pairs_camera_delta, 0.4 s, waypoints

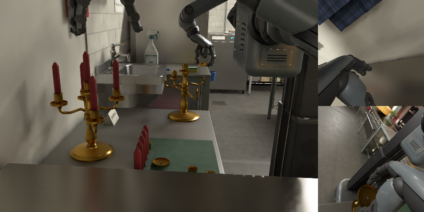R 218 -209 1393, -1 96 29, 77 20 -61, 50, tips 17 13 124, 26 79 125, 6 80 125, -14 43 57. L -93 -147 536, -1 95 30, 86 -15 49, 96, tips 17 13 122, 29 -106 123, 6 -107 125, -18 -107 121. Base. Camera 1280, 1 -95 -30

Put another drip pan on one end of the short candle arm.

R: position x=+0 y=+8 z=+2 grip=-14 thumb thumb_x=+0 thumb_y=+11 thumb_z=-1 index index_x=+0 index_y=-6 index_z=+0 middle middle_x=+0 middle_y=-7 middle_z=-1 ring ring_x=+0 ring_y=+0 ring_z=+0 | L: position x=+0 y=+0 z=+0 | base forward=+0 left=+0 turn_left=+0.0
